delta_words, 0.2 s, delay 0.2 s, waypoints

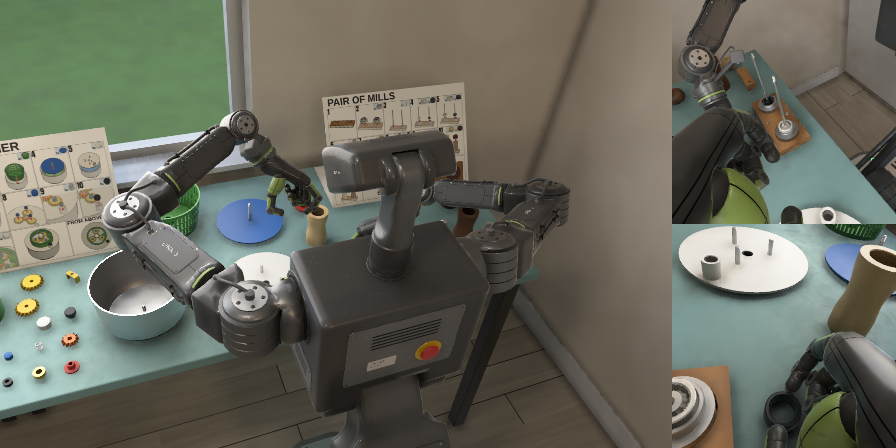R 149 1073 1045, -7 90 -42, -98 0 18, 19, tips 17 23 107, 17 69 108, 7 44 66, -10 42 59, -21 41 54. L -38 860 962, 7 90 -42, -98 -1 -19, 26, tips 17 -19 106, 16 -75 108, 6 -44 74, -10 -40 66, -21 -39 59. Base. Camera 1079, 4 67 74, 100 -6 0

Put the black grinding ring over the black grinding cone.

R right 0 tipaway 0 open 11t499494500i499509500m499499507r500499505l500499505 L right 0 tipaway 0 close 1i500500499m500500500r500500500l500500500 B500501500
